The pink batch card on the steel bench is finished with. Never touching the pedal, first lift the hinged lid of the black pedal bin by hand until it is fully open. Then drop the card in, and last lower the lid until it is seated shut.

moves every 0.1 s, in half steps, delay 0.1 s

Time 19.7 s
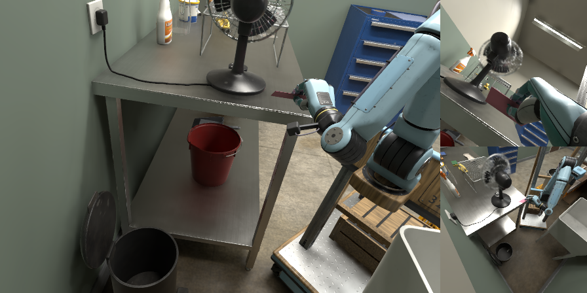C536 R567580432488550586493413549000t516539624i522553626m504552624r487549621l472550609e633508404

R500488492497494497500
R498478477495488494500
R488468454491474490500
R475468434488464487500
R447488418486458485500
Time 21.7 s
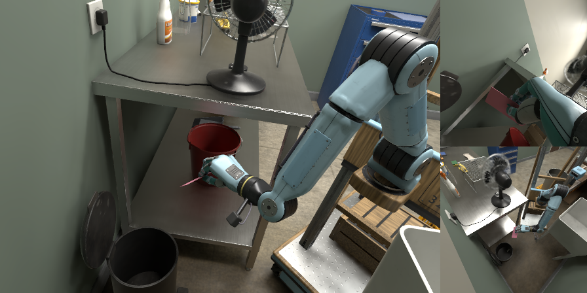C536 R506637400453570554442430542000t516539624i522553626m504552624r488550622l472550609e590534381

R418632499490478495500
R418634499490480495500
R419634501490478495500
R419636501492478497500e420616511
R422636504492476497500e426616519
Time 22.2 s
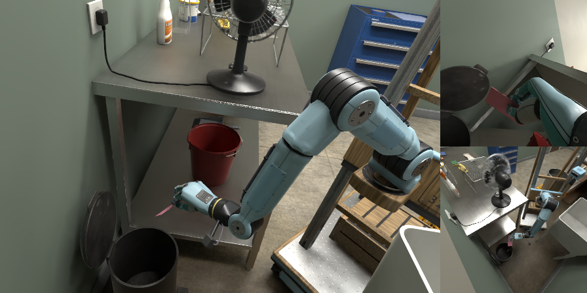C536 R487666399449575542434434536000t516539624i522553626m504552624r488550622l472550609e572556379

R425638504492476497500e430624524
R429640503490476498500
R433642504489476497500
R440644503489474497500
R449642506490474495500
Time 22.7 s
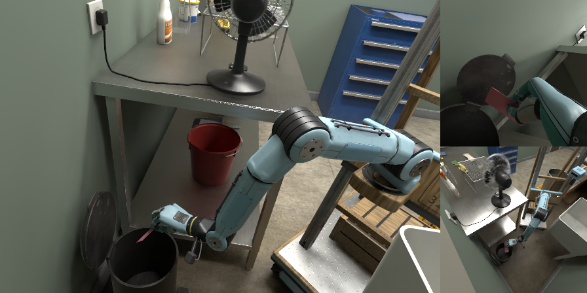C536 R470699399445579527426439527000t516539624i522553626m504552624r488550622l472550609e556587384

R463634507490474495500
R477618508490478495500
R490590507492482497500
R498564504493486498500
R503536503
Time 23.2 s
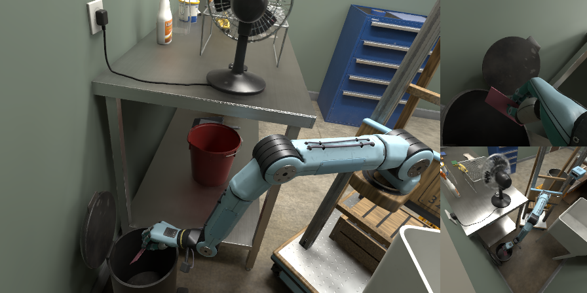C536 R465721399444582514421442519000t516539624i522553626m504552623r488550622l472550609e551605389

R503516503t500510497i499490496m500499500r500498499
hold
hold
hold
Rt500509497i499493497
Rt500503499i499498499r500499500
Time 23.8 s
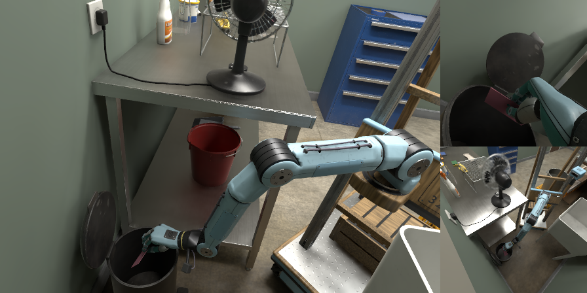C536 R465724399444582512420443518000t516539624i522552626m504552624r488550622l472550609e550610391

Rt500499500i500501500m500501500r500501500
Rl500501500
Rt500499500i500501500m500502500r500502500l500502500
Rt500499500i500501500
Rt500497500i500503500m500503500r500503500l500504500
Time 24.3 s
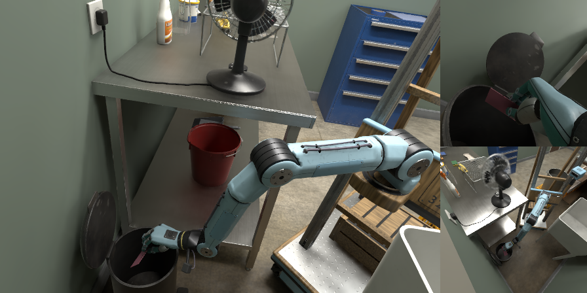C536 R465725399444582512420443518001t516537624i522554626m504553624r488551622l472551609e550610391

Rt500494500i500508500m500507501r500508500l500506500
Rt500494500i500508500m500508501r500511500l500509500
Rt500497500
Ri499502500l500507500
Rl500505500
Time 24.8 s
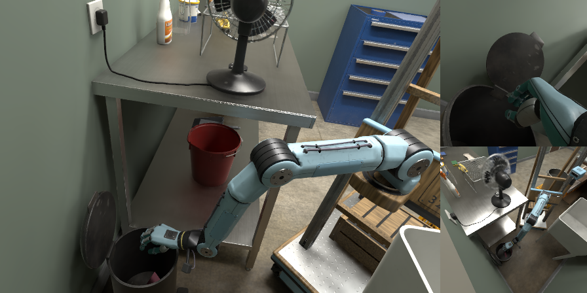C536 R465725399444582512420443518015t515531624i522562626m504561625r487561622l472560609e550610391

R500494500t500499500i499501499m500501500r500501499l500504500
R494478500501498499500i500501500
R486456502501496499500m500502500r500501500l500502500
R473420503500492497500t499498500i500502500m500502500r500502500l500502500
R462388505499490496500
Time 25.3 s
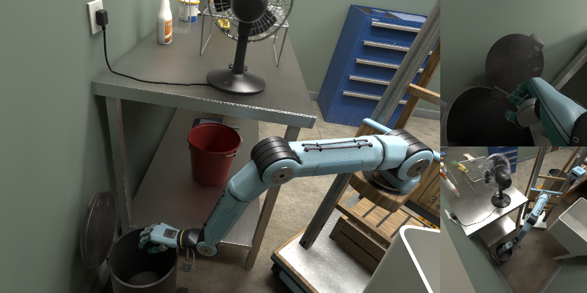C536 R464722399444582512420443517018t516530624i521563626m504563625r487563621l472566609e551607391

R454366507497488494500t500497500i500503500m500503500r500503500l500502500
R452356506499488493500t500498500i500502500m500502500r500502500
R452354506499488493500t500497500i500503500m500503500r500503500l500503500
R450352505500488494500t500499500i500501500m500501500l500502500e524390538
R449354506500488494500t500497500i500503500m500503500r500503500l500503500
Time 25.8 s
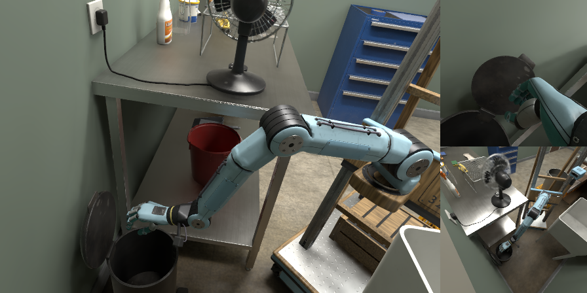C536 R455696400447584507416446511024t515527624i521566625m504567625r487567621l472569609e553585396

R446358506500488494500t500498500i500502500m500502500
R439376504499490496500t500497500i500503500m500503500r500502500l500503500
R430398504499492496500
R421430505i500501500l500501500
R416456503
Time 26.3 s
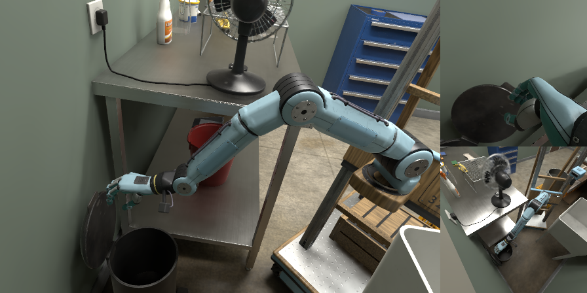C536 R442669401450586503414450504031t515524624i521570625m504570625r487570621l472573609e557569403

R423486505
R438506503
R459526502
R479536500
R493536501
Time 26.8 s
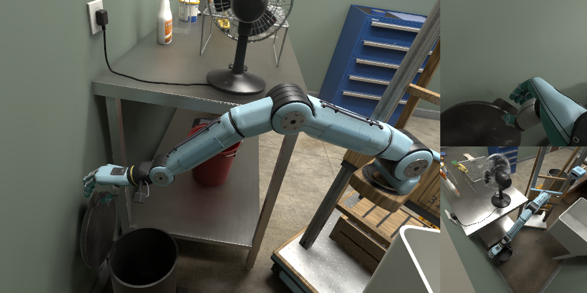C536 R427666402451587502413451503032t515523624i521570625m504571625r487570621l472573609e553578404

R499526499
R501514499
hold
hold
R503498500
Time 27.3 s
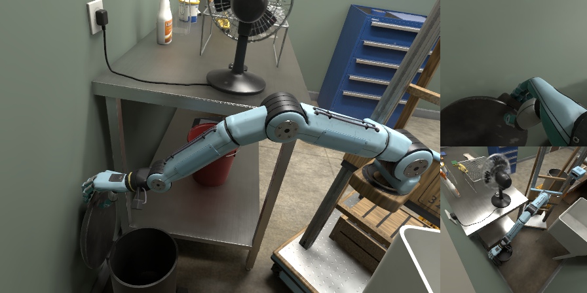C536 R426672402450587502413450503032t515523624i521570625m504571625r487570621l472573609e552584404

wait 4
R501494499
hold
hold
R518494499500500503500t500503500i500497500m500497500r500498500l500497500
R534494499t501507499m500499500r500496500l500496500
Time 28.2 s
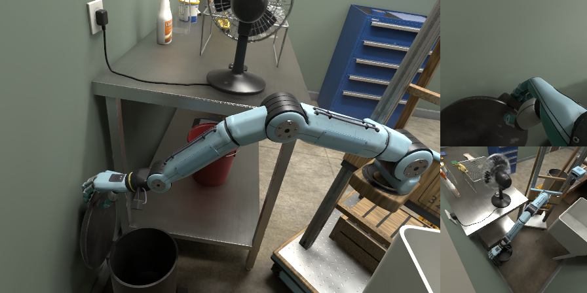C536 R426672402450587502413450503032t515523624i521570625m504571625r487570621l472573609e552584404

R552492498500500506500t500501500i500499500r500499500l500499500
R565492497501500507500t500502500i500497500m500497500l500497500
R579498498500500508500t500505499i500496499m500498500r500499500
R592502497500500511500t501516496i500491498m500496499
R601510497500500511500t503526491i500486496m500494498r500496499l500496500
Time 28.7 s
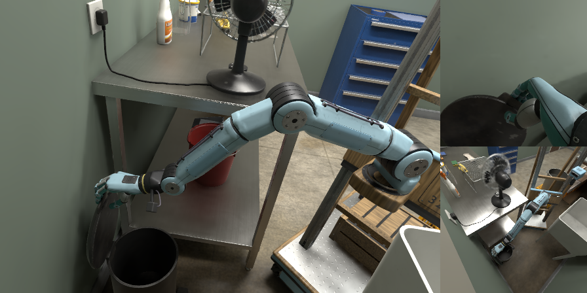C536 R436672401447585502415447503023t515528624i521566625m504567625r487569622l472568609e554575404

R608518496501500513500t503523491i499487496m500494498r500496499
R609524495501500513500t501512495m500494498l501497500
R609532495501500513500t498481506i500506502m500502502r500500501l501502500
R606540495499500514500t498478506i501507502m500504502
R605550496499500514500t499477505i501508502m500504502
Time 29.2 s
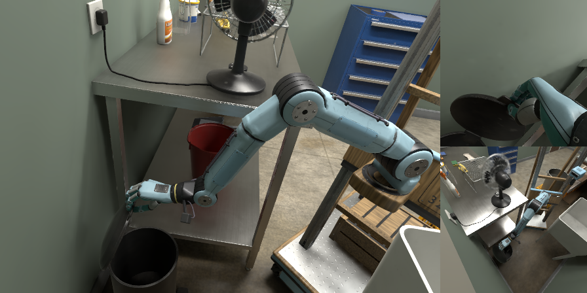C536 R458676400439579502421439503003t516543621i520560624m504561623r487565621l473565609e557569402

R599564499501500516500t500494501i500502501
R591574498501500516500t500502499l500501500
R582584498502500514500t500504499i500500499m500501500r500502500l500502500
R574588498499500514500i500500499r500501500
R565590497499500514500t500498500i500503500m500504500r500504500l500504500
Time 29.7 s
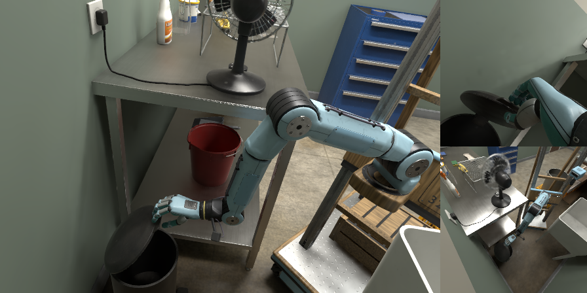C536 R478689400431572503428431503024t515526624i521566626m504565625r487566622l473568609e554579398

R555592498499500514500t500499500i500502500m500502500r500502500l500502500
R545592499502500514500t500496500i500505500m500505500r500505500l500505500
R537592499501500513500t500499500i500501500m500501500r500501500l500501500
R530588500501500513500t500496500i500504500m500504500r500504500l500504500
R524582500500500511500t501498500i500501500m500501500r500501500l500501500
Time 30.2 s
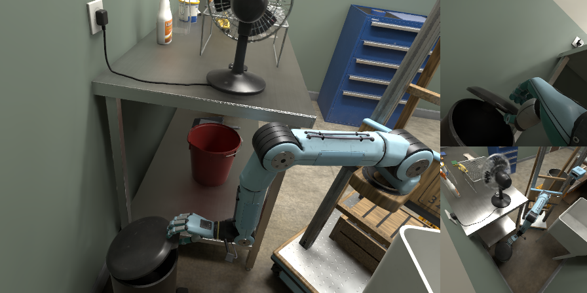C536 R489709399424565503435424503032t515523624i521570625m504570625r487571622l473573609e550602395

R517572501501500510500t501495500i500504500m500504500r500504500l500504500
R513564499500500508500t501498500i500501500m500501500r500501500l500501500e502584509
R507554499500500508500t500496500i500504500m500504500r500504500l500504500
R504544499t500499500i500502500m500501500r500501500l500501500
R503534500t500496499i500505500m500505500r500504500l500505500
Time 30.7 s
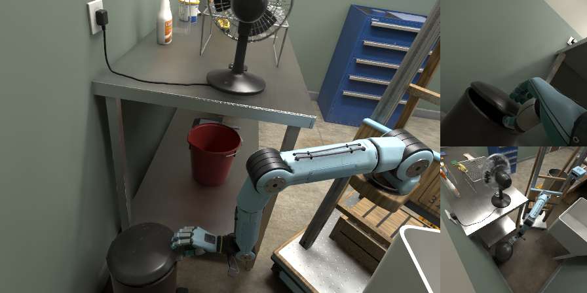C536 R492726399419559503441419503042t515517625i521574625m504574625r487575622l473577609e550625395

R503526500t500499499i500501500m500502500r500501500l500502500
R506518500t500496499i500504500m500505500r500505500l500505500
R510512499t500497500i500503500
R508504500t500498501
Rt500501501
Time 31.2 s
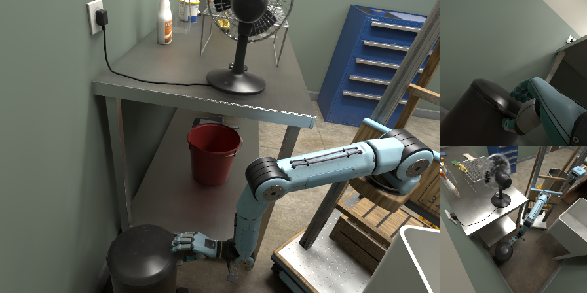C536 R493731399419558503442419503051t515512624i521579625m504579626r487580622l473582609e551629396

R503498500501500501500
hold
hold
hold
R508498500
R518496499t500499500i500501500m500501500r500501500l500501500
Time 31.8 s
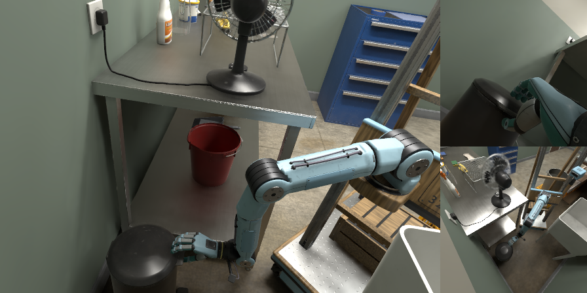C536 R493731399418558503442418502051t515513625i521580625m504580626r487580622l473583609e551630395

R534490499500500497500
R547480498499500493500i500502500r500501500l500501500
R555458498499500487500t500497500i500503500m501503500r500503500l500503500
R561436498498500480500t500499500i500502500m501501500r500502500l500501500
R558410498500500470500t500496500i500504500m500504500r500505500l500502500
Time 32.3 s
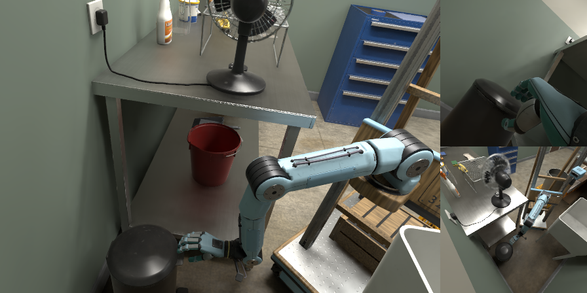C536 R501728399421561503439420503054t515512625i521582625m504582626r487582622l472585609e551626394

R555394498499500463500t500499500i500501500m500501500r500501500
R550388498499500463500t500495500i500504500m500505500r500504500l500505499
R545398499499500463500t500498500i500501500m500502500r500501500l500502500
R535420500498500472500t500495500i500505500m500505500r500504500l501502500
R526442498500500479500t500494500i500506500m500505500r500506500l500503499
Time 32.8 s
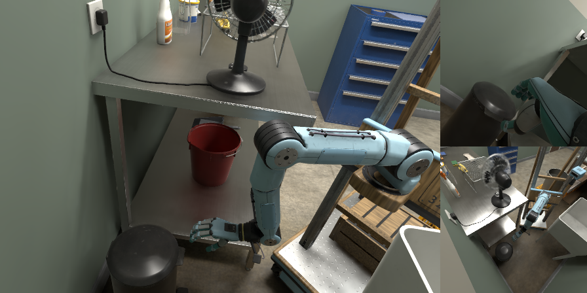C536 R512709398437578502423437503063t515508625i521586626m504586626r487587622l472589609e551594394

R516466499l500504499
hold
hold
R500496500
hold
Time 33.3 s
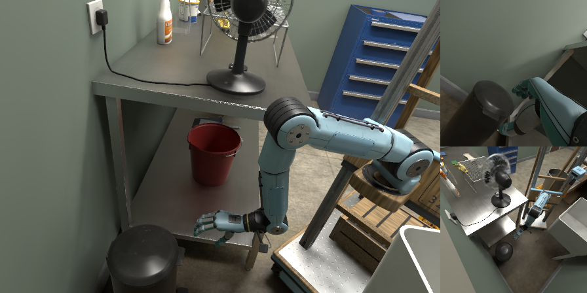C536 R516702398445583502417445504074t515502625i521592626m504591626r487592622l472593608e554581395

hold
hold
hold
hold
hold
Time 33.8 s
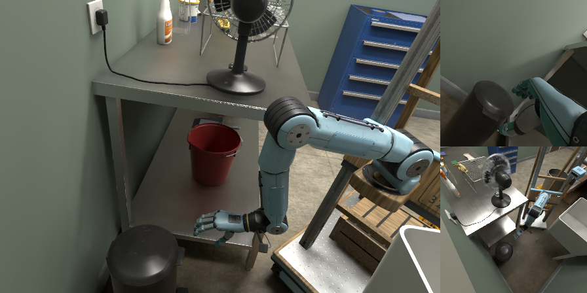C536 R516702398444583502417444504074t515502625i521592626m504591626r487592622l472593608e554581395

hold
hold
hold
hold
hold
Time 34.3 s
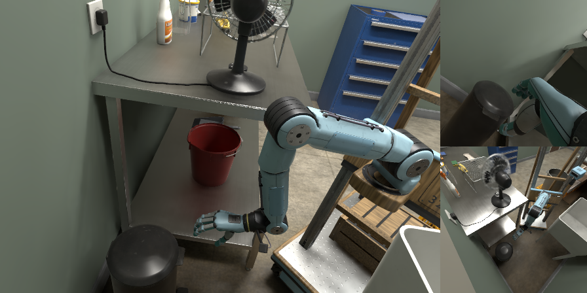C536 R516702398444583502417444504074t515502625i521592626m504591626r487592622l472593608e554581395

done
